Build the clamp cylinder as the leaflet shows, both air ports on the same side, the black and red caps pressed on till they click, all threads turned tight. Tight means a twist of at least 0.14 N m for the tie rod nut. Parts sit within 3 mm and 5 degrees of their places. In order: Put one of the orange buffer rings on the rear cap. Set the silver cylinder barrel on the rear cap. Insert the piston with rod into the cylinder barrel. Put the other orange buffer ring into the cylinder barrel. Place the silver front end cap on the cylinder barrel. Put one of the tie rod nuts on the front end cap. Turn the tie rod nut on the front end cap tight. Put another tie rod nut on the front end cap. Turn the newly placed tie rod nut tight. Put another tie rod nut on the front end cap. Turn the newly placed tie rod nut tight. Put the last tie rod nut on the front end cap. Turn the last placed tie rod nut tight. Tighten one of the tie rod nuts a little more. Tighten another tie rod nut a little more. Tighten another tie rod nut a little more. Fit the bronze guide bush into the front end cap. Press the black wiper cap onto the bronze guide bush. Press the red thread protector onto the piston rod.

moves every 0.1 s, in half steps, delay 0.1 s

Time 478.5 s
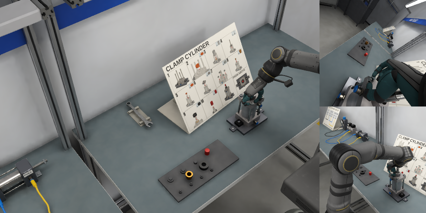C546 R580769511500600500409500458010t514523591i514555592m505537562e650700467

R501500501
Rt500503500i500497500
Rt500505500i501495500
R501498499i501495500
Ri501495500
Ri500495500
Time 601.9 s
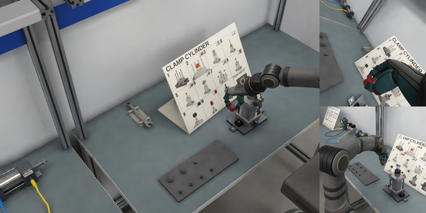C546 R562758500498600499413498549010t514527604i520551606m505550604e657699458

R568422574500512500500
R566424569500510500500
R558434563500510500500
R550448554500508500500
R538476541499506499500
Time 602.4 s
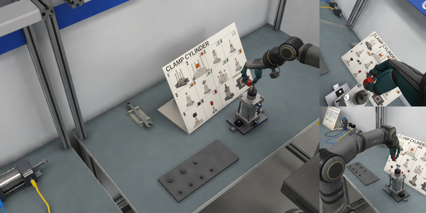C546 R577740515496600499417498556010t514528604i521550606m505550604e664699456

R526502528499504499500
R512524516
R504532507500502500500
R500526503
Rt502523490i496485494
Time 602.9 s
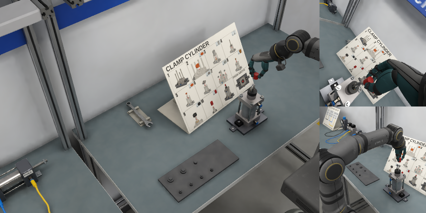C546 R582741521497600498419498559010t514528604i521550606m505550604e664699456

hold
hold
hold
hold
hold
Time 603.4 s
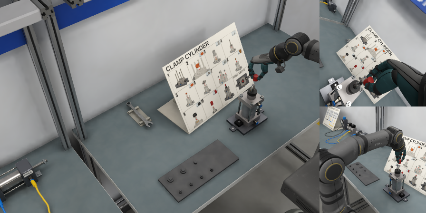C546 R582742521497600498419498559010t513528604i520550606m505550605e664699456

R500502500501500501500
R499506499504500504500
R499510496505500506500
R500510494505498506500
R500512494505498506500
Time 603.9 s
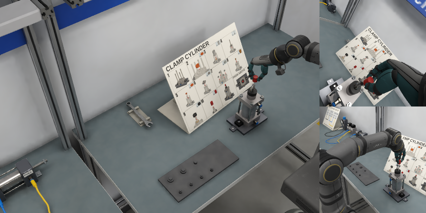C546 R582743521494600501419495559010t513528604i520550606m505550605e665699455

R500512494505500506500
R499512496507500507500
R499510499
R499508501501500504500
R498506504500500503500
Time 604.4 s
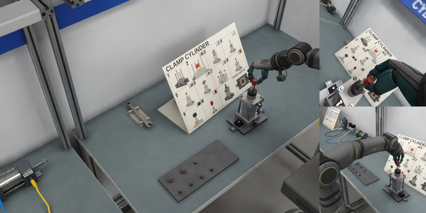C546 R581746519490599505419489558010t513528604i520550606m505550605e668699453

R498506504
R500506503
R500506503
R500506503
R501506501
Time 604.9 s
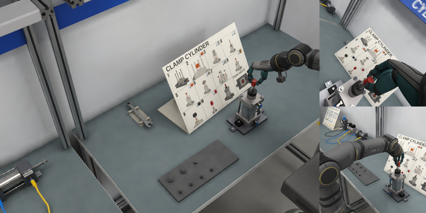C546 R581747520489599505419488558010t513528604i520550606m505550605e668699454

R500508500
R500510500
R500512503
R500512503
R500512503
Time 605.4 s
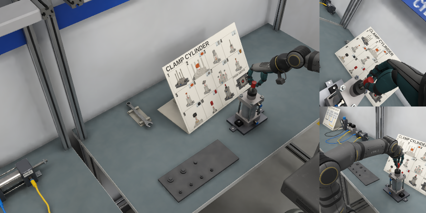C546 R581749520489599505419488558010t513528604i520550606m505550605e668699454

R500510500
R500508500
R501506501
R500506503
R500500503
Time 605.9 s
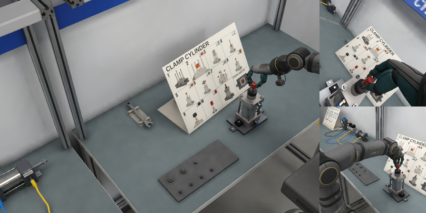C546 R581751520488599505419488558010t513528604i520550606m505550605e668699454

hold
hold
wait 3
R500504503
R500506503
R499510501
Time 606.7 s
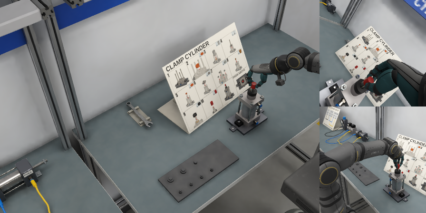C546 R581751520489599505419488558010t513528604i520550606m505550605e668699454

R499510501
R500512500
R501512501
hold
hold
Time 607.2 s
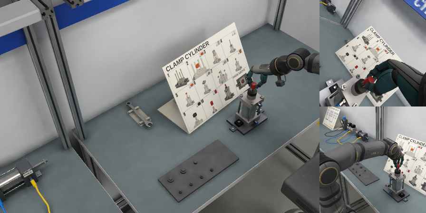C546 R581751520488599505419487558009t513528604i520551606m505550605e668699454

hold
R499506501t501511496i498492497m500495498
R499502501t500500501i500499500m500499500
Rt500499500i500501500m500501500
R500502503t500499500i500502500m500502500
Rt500499500i500502500m500502500
Rt500498500i500503500m500503500
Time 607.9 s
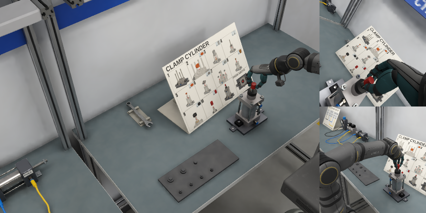C546 R581751520489599505419488558014t512525604i520553606m505552605e668699454

Rt500492500i500509499m500509500
Rt501498500i500502500m500502500
R501488501t501495500i500505500m500505500
R501474501t500492500i500507500m501508500
R503452497t500486500i500513499m501515500
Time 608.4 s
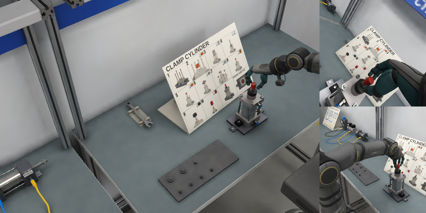C546 R581751520489599505419488558025t513520604i520559606m505558605e668699454

R507436493t500482500i500517500m500518500
R515428484t500483500i500516500m500516500
R522430477t500489500m500510500
R522444474
R519460480
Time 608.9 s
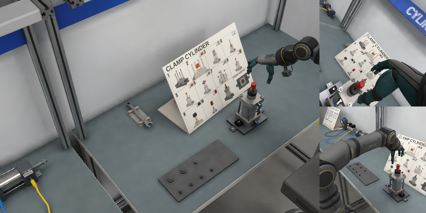C546 R584737516488599505419488558068t513499605i520580606m505580605e671700451

R512478489
hold
R500498500
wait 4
R500500503
hold
R498500504
hold
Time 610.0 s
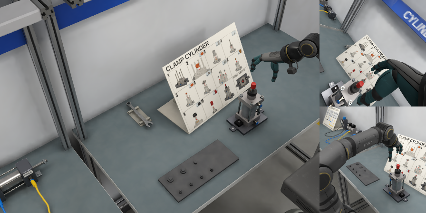C546 R586733514489599505419488558069t513498605i520580606m505581605e674701449

hold
hold
hold
hold
hold
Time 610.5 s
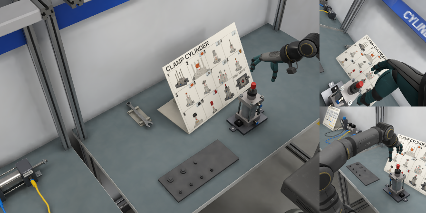C546 R586733514489599505419488558069t513498605i520580606m505581605e674701450

hold
hold
hold
hold
hold
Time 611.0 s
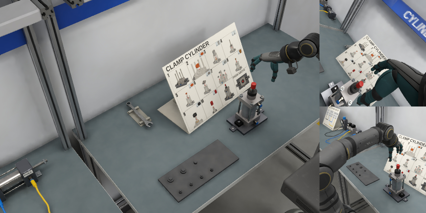C546 R586733514489599505419488558069t513498605i520580606m505581605e674701450

done
